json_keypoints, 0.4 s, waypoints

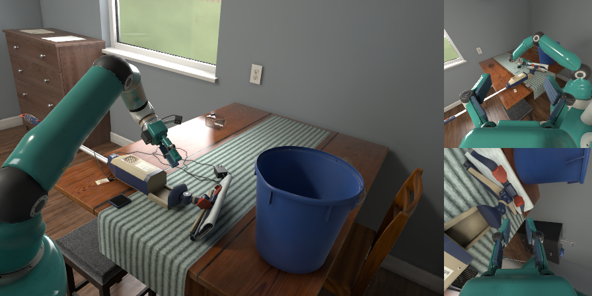R 380 -521 170, -65 -51 -56, -58 -14 80, 30. L 348 121 501, 19 -98 -7, -97 -17 -20, 96. Camera -508 -458 659, 87 -21 -44, -19 -98 9
{"right": {"points": [458.0, -459.4, 237.3, 394.7, -517.2, 149.6, 365.5, -524.5, 190.0]}, "left": {"points": [325.8, 238.7, 509.1, 292.1, 111.3, 489.2, 404.2, 130.9, 512.1]}}

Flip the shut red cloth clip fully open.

{"right": {"points": [495.8, -551.6, 229.8, 425.3, -595.2, 139.9, 406.3, -616.6, 177.7]}, "left": {"points": [325.7, 238.6, 509.1, 291.9, 111.3, 489.2, 404.0, 130.8, 512.2]}}
